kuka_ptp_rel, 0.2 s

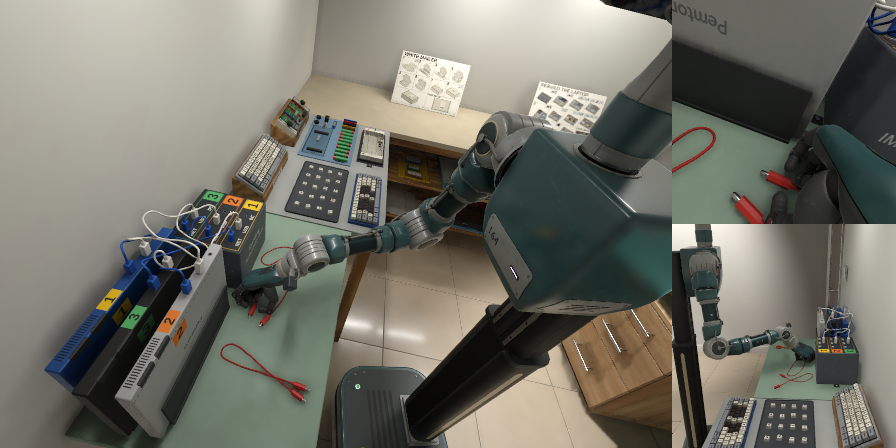R joints 2 18 -22 99 6 -52 48, 516 -94 -2, 11 33 -94, 97 -24 3, 13, tips 18 27 106, 18 67 108, 6 43 74, -10 40 66, -21 39 60. Torso joints 793. Base. Camera 440 329 716, -14 -72 -68, -99 4 16

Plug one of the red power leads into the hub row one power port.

PTP_REL {A1 -0.03, A2 -0.07, A3 -0.03, A4 -0.47, A5 -0.05, A6 0.45, A7 -0.03}
GRIP(13.3)
